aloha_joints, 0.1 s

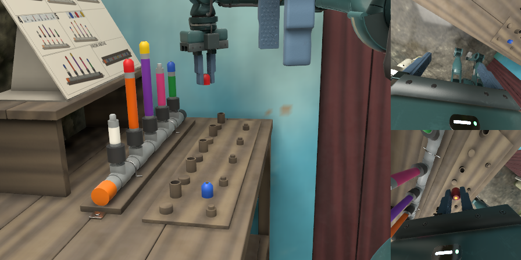R joints 115 79 -112 99 -85 93 -99, 413 -448 167, 0 0 -100, -88 -48 0, 21. L joints 129 54 -99 112 -60 102 -120, 368 224 321, 0 0 -100, 0 -100 0, 110. Torso joints 358. Base. Camera 453 629 365, -1 -96 -29, -100 2 -4
[2.246, 0.941, -1.721, 1.961, -1.051, 1.785, -2.093, 1.00, 2.015, 1.375, -1.951, 1.729, -1.475, 1.615, -1.730, 0.19, 0.358, 0.000, 0.000, 0.000]

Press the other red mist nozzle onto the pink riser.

[2.246, 0.941, -1.721, 1.961, -1.051, 1.785, -2.094, 1.00, 2.036, 1.269, -1.900, 1.587, -1.432, 1.686, -1.767, 0.00, 0.359, 0.000, 0.000, 0.000]
